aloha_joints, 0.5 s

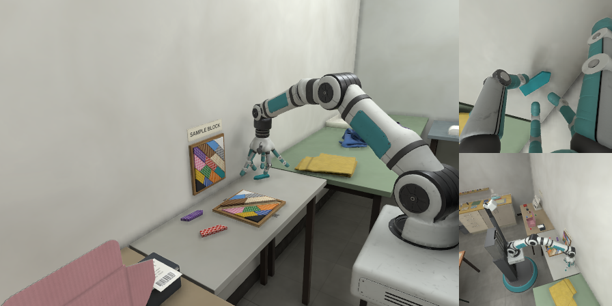R joints 26 49 64 0 65 4, 683 -298 43, 3 -1 -100, 87 -50 3, 48, tips 0 -32 147, 112 -37 129, 18 26 147, -19 26 147, -109 -35 133. Torso joints 412. Base. Camera 48 778 542, 57 -76 -32, -81 -59 -4
[0.450, 0.860, 1.110, 0.008, 1.137, 0.066, 0.30, 0.000, -0.032, 0.147, 0.112, -0.037, 0.129, 0.018, 0.026, 0.147, -0.019, 0.026, 0.147, -0.109, -0.035, 0.133, 0.412, 0.000, 0.000, 0.000]

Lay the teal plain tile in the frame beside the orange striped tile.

[0.450, 0.895, 1.051, 0.004, 1.190, 0.061, 0.30, 0.000, -0.031, 0.147, 0.112, -0.036, 0.130, 0.018, 0.025, 0.147, -0.018, 0.026, 0.147, -0.112, -0.036, 0.129, 0.412, 0.000, 0.000, 0.000]
